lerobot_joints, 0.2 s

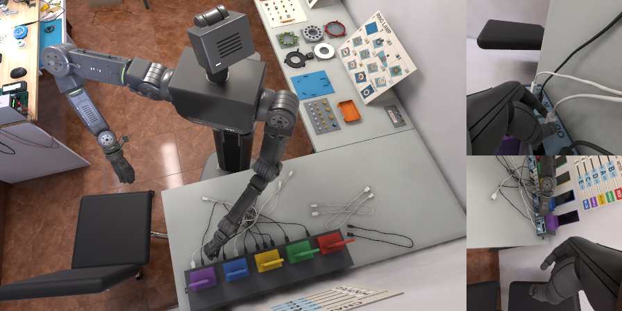R joints 2 101 -54 128 144 7 -114, 335 -342 1039, 39 -18 -90, 42 91 1, 15, tips 13 20 105, 13 59 105, 6 37 62, -8 34 55, -18 33 50. L joints 11 4 -27 63 5 -22 -48, 531 78 823, 52 31 -80, -49 87 2, 4, tips 15 -28 104, 13 -50 105, 6 -38 53, -8 -36 47, -18 -35 43. Torso joints 930. Base. Camera 537 181 2103, -36 -11 -93, -26 97 -1
{"right_j1.pos": 1.8, "right_j2.pos": 101.4, "right_j3.pos": -54.4, "right_j4.pos": 128.3, "right_j5.pos": 144.2, "right_j6.pos": 6.8, "right_j7.pos": -114.2, "right_grip.pos": 19, "right_thumb_x.pos": 12.9, "right_thumb_y.pos": 19.7, "right_thumb_z.pos": 104.7, "right_index_x.pos": 12.8, "right_index_y.pos": 58.9, "right_index_z.pos": 105.0, "right_middle_x.pos": 5.6, "right_middle_y.pos": 36.6, "right_middle_z.pos": 62.0, "right_ring_x.pos": -8.0, "right_ring_y.pos": 33.6, "right_ring_z.pos": 55.1, "right_little_x.pos": -18.0, "right_little_y.pos": 33.2, "right_little_z.pos": 49.6, "left_j1.pos": 10.9, "left_j2.pos": 3.5, "left_j3.pos": -26.8, "left_j4.pos": 63.0, "left_j5.pos": 4.9, "left_j6.pos": -21.8, "left_j7.pos": -48.0, "left_grip.pos": 5, "left_thumb_x.pos": 14.9, "left_thumb_y.pos": -27.7, "left_thumb_z.pos": 103.5, "left_index_x.pos": 13.4, "left_index_y.pos": -50.4, "left_index_z.pos": 105.1, "left_middle_x.pos": 5.8, "left_middle_y.pos": -37.7, "left_middle_z.pos": 53.1, "left_ring_x.pos": -8.2, "left_ring_y.pos": -36.2, "left_ring_z.pos": 46.8, "left_little_x.pos": -18.3, "left_little_y.pos": -35.2, "left_little_z.pos": 42.8, "t1.pos": 929.7, "forward.pos": 0.0, "left.pos": 0.0, "turn_left.pos": 0.0}

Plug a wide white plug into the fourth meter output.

{"right_j1.pos": 0.2, "right_j2.pos": 101.4, "right_j3.pos": -52.8, "right_j4.pos": 128.4, "right_j5.pos": 145.3, "right_j6.pos": 7.0, "right_j7.pos": -115.0, "right_grip.pos": 19, "right_thumb_x.pos": 13.0, "right_thumb_y.pos": 19.7, "right_thumb_z.pos": 104.7, "right_index_x.pos": 12.8, "right_index_y.pos": 58.6, "right_index_z.pos": 105.0, "right_middle_x.pos": 5.5, "right_middle_y.pos": 36.5, "right_middle_z.pos": 61.4, "right_ring_x.pos": -8.0, "right_ring_y.pos": 33.6, "right_ring_z.pos": 54.7, "right_little_x.pos": -17.6, "right_little_y.pos": 33.3, "right_little_z.pos": 48.9, "left_j1.pos": 12.9, "left_j2.pos": 4.7, "left_j3.pos": -28.4, "left_j4.pos": 61.4, "left_j5.pos": 7.2, "left_j6.pos": -22.1, "left_j7.pos": -49.0, "left_grip.pos": 0, "left_thumb_x.pos": 17.4, "left_thumb_y.pos": -61.9, "left_thumb_z.pos": 84.7, "left_index_x.pos": 20.9, "left_index_y.pos": -16.1, "left_index_z.pos": 84.2, "left_middle_x.pos": 5.7, "left_middle_y.pos": -37.7, "left_middle_z.pos": 53.7, "left_ring_x.pos": -8.2, "left_ring_y.pos": -36.3, "left_ring_z.pos": 46.4, "left_little_x.pos": -18.0, "left_little_y.pos": -35.2, "left_little_z.pos": 42.8, "t1.pos": 929.6, "forward.pos": 0.1, "left.pos": 0.1, "turn_left.pos": 0.0}
